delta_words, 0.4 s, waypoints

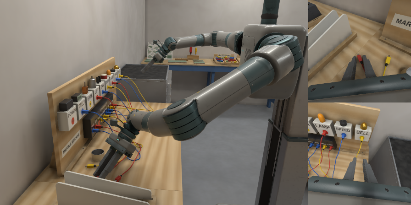R -70 325 1672, -70 71 6, 9 0 100, 24. L -201 566 807, -54 71 -46, -66 0 75, 24. Base. Camera 583, 0 31 95, 100 -1 0

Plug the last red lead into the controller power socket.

R right 0 cw 1 L down 1 tipaway 0 close 24 B500500500
